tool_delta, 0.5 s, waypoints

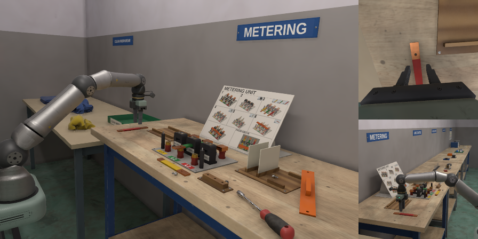R -216 339 1515, -1 100 0, 60 0 -80, 41. Base. Camera 385, 1 21 98, 100 -4 0

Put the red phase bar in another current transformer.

R501495503500501498500 B500500500
